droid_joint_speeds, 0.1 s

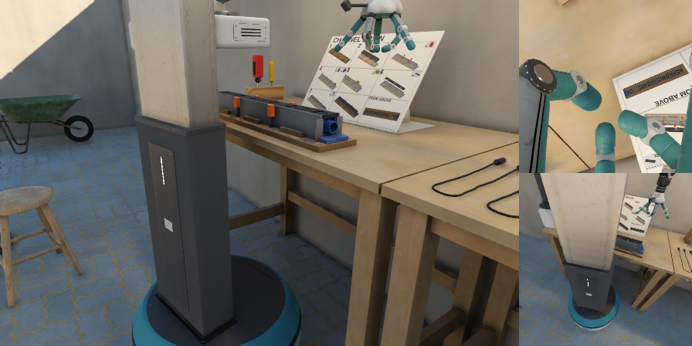R joints 52 18 120 0 42 -50, 339 -351 1091, 0 0 -100, 100 -4 0, 22, tips 0 -19 133, 109 -36 133, 11 15 133, -11 15 133, -113 -37 129. Torso joints 823. Base. Camera -586 -859 1100, 64 69 -34, 73 -69 -1

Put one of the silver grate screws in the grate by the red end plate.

[-0.31, -0.41, -0.13, -0.01, 0.52, -0.32, 0.86, 0.000, 0.000, 0.000, 0.000, 0.000, 0.000, 0.000, 0.000, 0.000, 0.000, 0.000, 0.000, 0.000, 0.000, 0.000, 0.000, 0.000, 0.000, 0.00]
